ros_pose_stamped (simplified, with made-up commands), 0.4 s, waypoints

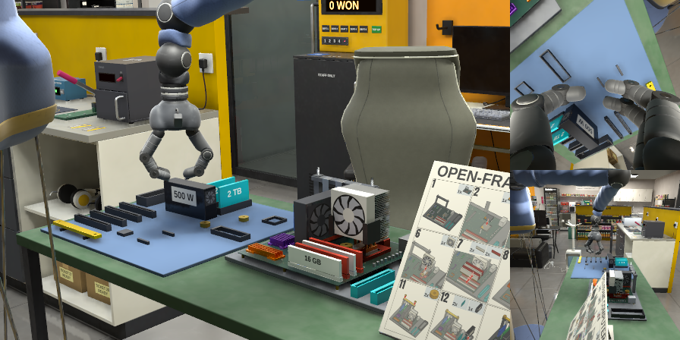R 583 -185 151, -4 3 -100, -45 89 4, 28, tips 0 -26 159, 15 24 160, -15 24 160. Base. Camera -961 -948 577, 91 34 -24, 34 -94 -4
pose: {position: {x: 0.5834, y: -0.1855, z: 0.1506}, orientation: {x: 0.233, y: -0.972, z: -0.017, w: 0.015}}
gripper: {position: 0.0278}
thumb: {thumb_x: 0.0000, thumb_y: -0.0259, thumb_z: 0.1587}
index: {index_x: 0.0152, index_y: 0.0243, index_z: 0.1602}
middle: {middle_x: -0.0152, middle_y: 0.0243, middle_z: 0.1601}
base: {forward: 0.0000, left: 0.0000, turn_left: 0.000}

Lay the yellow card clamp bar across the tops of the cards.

pose: {position: {x: 0.5730, y: -0.0442, z: 0.0909}, orientation: {x: 0.423, y: -0.906, z: -0.006, w: 0.004}}
gripper: {position: 0.0270}
index: {index_x: 0.0152, index_y: 0.0247, index_z: 0.1598}
middle: {middle_x: -0.0152, middle_y: 0.0247, middle_z: 0.1597}
